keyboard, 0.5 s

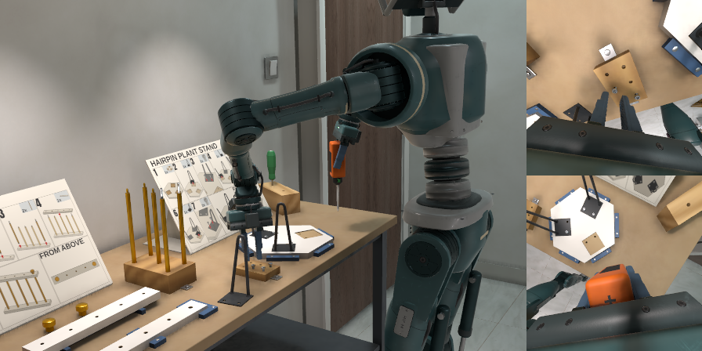R 204 432 1891, -31 95 -2, -9 -1 100, 42. L -51 590 1544, 6 98 -20, 97 -1 25, 22. Base. Camera 647, -1 24 97, 100 4 0

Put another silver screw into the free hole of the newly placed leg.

R> x10 L> a1 f18
